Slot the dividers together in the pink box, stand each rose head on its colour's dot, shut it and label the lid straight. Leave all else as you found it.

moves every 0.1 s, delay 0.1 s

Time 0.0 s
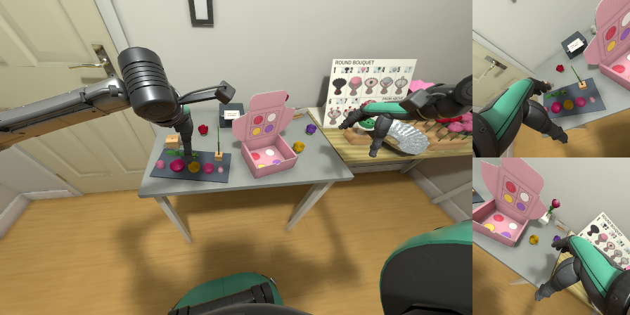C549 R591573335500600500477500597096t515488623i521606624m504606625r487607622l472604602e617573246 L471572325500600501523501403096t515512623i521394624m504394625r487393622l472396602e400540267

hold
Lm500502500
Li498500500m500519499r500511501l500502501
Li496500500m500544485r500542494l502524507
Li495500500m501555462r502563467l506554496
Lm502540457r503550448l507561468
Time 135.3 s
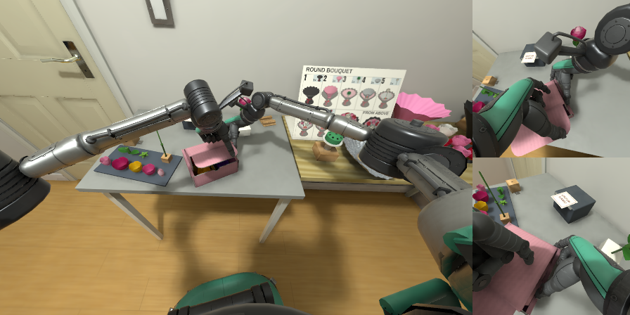C549 R494607361476587457442523578067t515491624i515603625m507543574r490540566l479539560e581552305 L494588342533594502544486412061t516506624i515404625m506457574r490460566l479461559e416552276

L499510502515500507500t499496501e497501499
Rt490517502 L499509503515500507500t499496501e499500499
Rt490517502 L499509504514500507500t499495501e500502500
Rt490516502 L499507503512500505500e501503499
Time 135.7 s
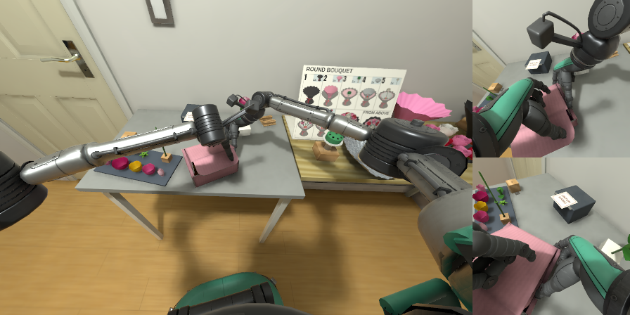C549 R494607361476587457442523578068t515490624i515602625m507543574r490540566l479539560e581552305 L493591343525595518545505411059t515505624i515404625m506457574r490460566l479461559e415552275

L499507503509500504500
Rt490516502 L499503503506500503500
Rt490515502 Lt500496500
hold
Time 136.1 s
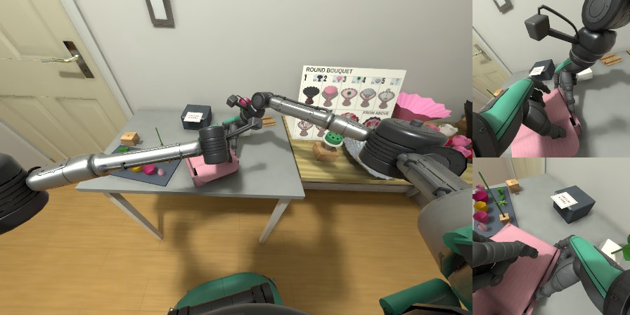C549 R494607361476587457442523578068t515490624i515602625m507543574r490540566l479539560e581552305 L493594344519593531544520412059t515504624i515404625m506457574r490460566l479461559e415553275

Rt490515502 Lt499495500
Rt490514502
L501502500t499496501
L503504498500499500500
L504507494
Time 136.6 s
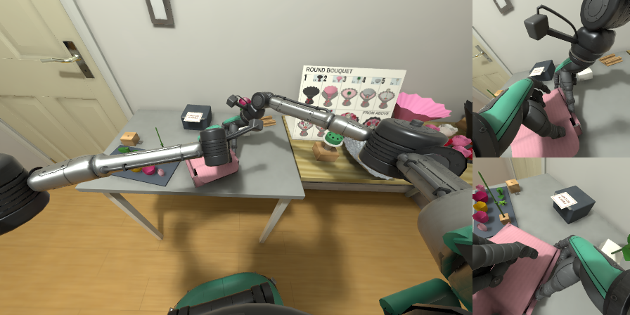C549 R494607361476587457442523578069t514489623i515602625m507543574r490540566l479539560e581552305 L493594344519593531544520413056t515501624i515404625m506457574r490460566l479461559e415553275

L505509492
L505510491501500501500
L506510491502500501500t500501500
L505511491503500501500t500502500
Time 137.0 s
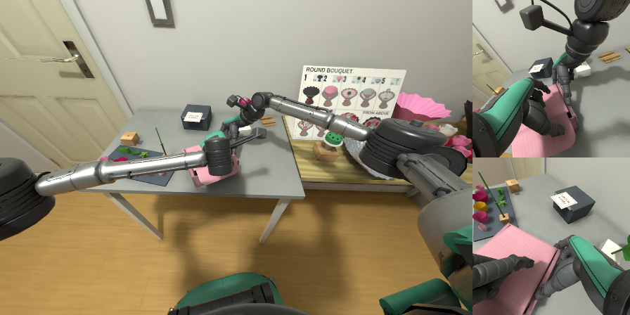C549 R494607361476587457442523578069t514489623i515601625m507543574r490540566l479539560e581552304 L495597340518593532545521413054t514499625i515404625m506457574r490460566l479461559e416555275

Ri501496501 L505511492504500502500t501503500
Rt491514501 L503512496507500504500
L500513501511500506500t500502499e506504502
Rt491515502 L498512504513500506500t500502499e505503502
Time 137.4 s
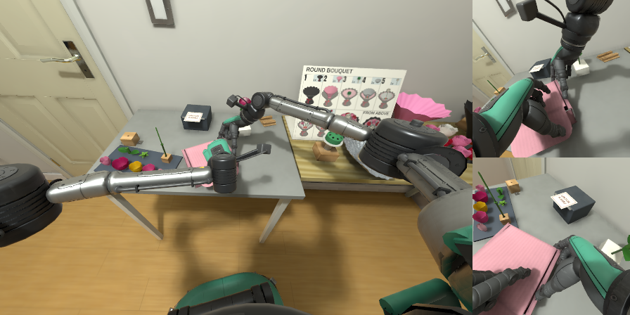C549 R494607361476587457442523578069t514488623i516601625m507543574r490540566l479539560e581552304 L496602338515591539544530415057t515502625i515404625m506457574r490460566l479461559e418558274

Rt491514502 L498508505511500506500
Rt491513502 L499504504507500504500
Rt491512501 L499502503504500502500t499497501
Rt491512501 Lt499496501
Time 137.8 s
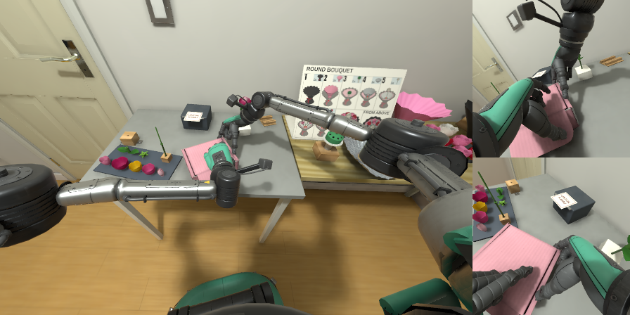C549 R494607361476587457442523579070t514488623i516601625m507543574r490540566l479539560e581552304 L495604339509586551541543420061t515506623i515404625m506457574r490460566l479461559e420559275

Rt492511501i500497501 Lt499494501
hold
Ri499497501 L499500500499500500500t499499501i500495500
Rt491509501 L499498497498500499500t499505500i500490499
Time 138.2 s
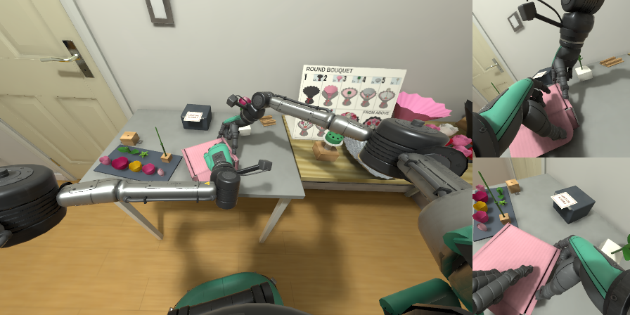C549 R494607361476587457442523578069t514489623i516602625m507543574r490540566l479539560e581552305 L495604339509585551541544420061t515506624i515402625m506457574r490460566l479461559e420559275

L500494495496500498500t499506499
Rt491508500 L502492492494500497500t499505498
L504490492493500497500t499503499
Rt492509501 L505489493492500496500t500502500
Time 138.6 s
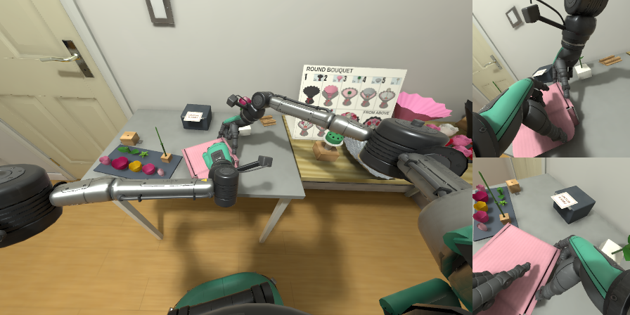C549 R494607360476587457442523578069t514489623i515602625m507543574r490540566l479539560e581552304 L496601336512588545543536417071t515512623i515394624m506457574r490460566l479461559e418558275

L503490496492500496500
L502492497493500497500t501499500
L501495498495500498500
hold
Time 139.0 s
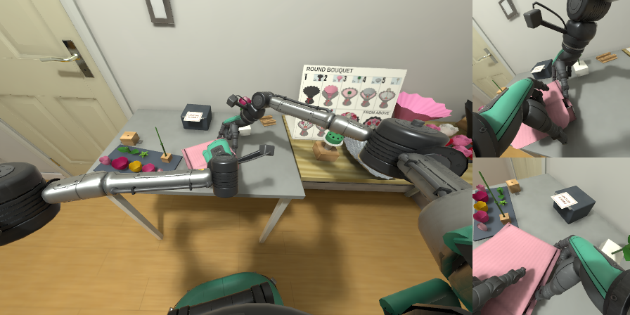C549 R494607360476587457442523578069t515488623i515602625m507543574r490540566l479539560e581552304 L497598334516591537544527414072t515513623i515394624m506457574r490460566l479461559e418558274

Ri500497501
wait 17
Ri500498501
hold
hold
hold
Rt492509501
Rt493509501i499497501
hold
hold
Rt494508501
hold
hold
Rt494508501
hold
hold
Rt495507501
hold
hold
hold
hold
hold
hold
Ri500497501
Rt495507501
hold
hold
hold
